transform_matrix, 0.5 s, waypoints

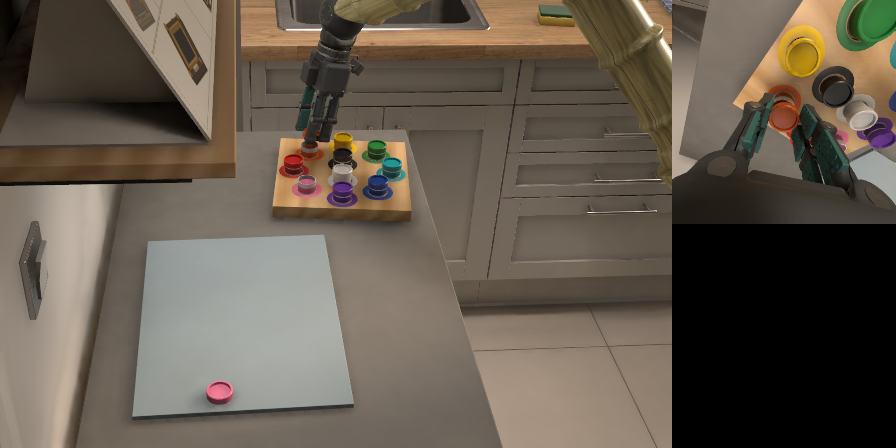R 571 -835 946, 23 2 -97, -8 100 1, 35. Camera 1084 715 1833, -28 -78 -56, -95 32 3
matrix: -0.969 -0.081 0.232 0.571 -0.078 0.997 0.025 -0.835 -0.233 0.006 -0.972 0.946; gripper: 0.035

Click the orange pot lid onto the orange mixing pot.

matrix: -0.968 -0.084 0.237 0.567 -0.081 0.996 0.021 -0.839 -0.238 0.002 -0.971 0.941; gripper: 0.026
